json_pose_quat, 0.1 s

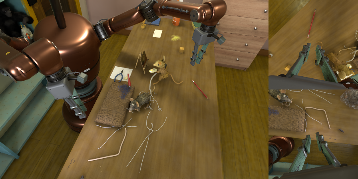R 751 -51 187, 16 17 -97, 95 -30 11, 22. L 682 567 171, -1 0 -100, -4 -100 0, 22. Camera 1191 -36 764, -59 29 -75, 43 90 1
{"right": {"position": [0.751, -0.051, 0.187], "rotation": [0.019, -0.798, -0.592, -0.116], "gripper": 0.022}, "left": {"position": [0.682, 0.567, 0.171], "rotation": [0.000, -1.000, 0.020, 0.003], "gripper": 0.022}}

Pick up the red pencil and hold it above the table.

{"right": {"position": [0.803, -0.045, 0.157], "rotation": [0.038, -0.847, -0.507, -0.154]}, "left": {"position": [0.698, 0.575, 0.128], "rotation": [-0.002, -1.000, 0.022, 0.000]}}
